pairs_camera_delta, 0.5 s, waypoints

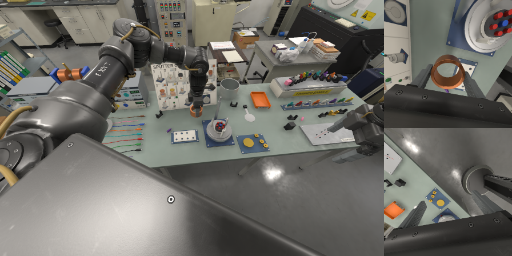R 460 49 409, 0 56 83, -41 75 -51, 110. L 25 -107 742, 0 56 83, 12 82 -56, 72. Base. Camera 1546, 0 -56 -83

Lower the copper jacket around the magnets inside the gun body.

R: position x=+0 y=+1 z=-1 rotation rx=+0.1 ry=+0.0 rz=+0.0 | L: position x=+95 y=+14 z=-78 rotation rx=+0.1 ry=+12.7 rz=+18.8 grip=-8 | base forward=+0 left=+0 turn_left=+0.0
